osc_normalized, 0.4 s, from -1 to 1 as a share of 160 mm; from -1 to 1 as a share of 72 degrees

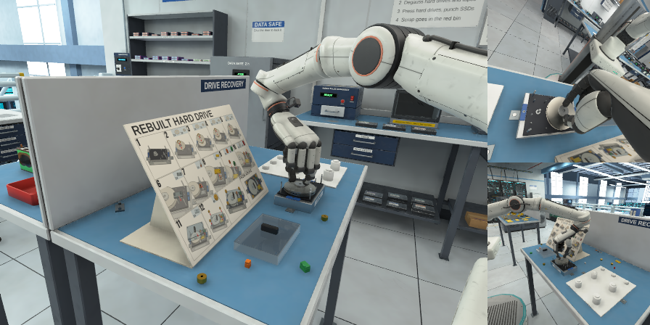R 617 -260 69, -4 -1 -100, -98 17 3, 5, tips 12 46 175, 29 84 178, 9 62 105, -14 57 94, -30 56 84. Base. Camera 182 433 369, 66 -69 -31, -71 -70 4

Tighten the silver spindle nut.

[-0.019, 0.002, 0.014, 0.003, -0.003, 0.557, 0.94, 0.057, 0.013, 0.016, 0.007, -0.003, -0.001, 0.000, 0.000, 0.000, 0.000, 0.000, 0.000, 0.000, 0.000, 0.000, 0.000, 0.000, 0.000]
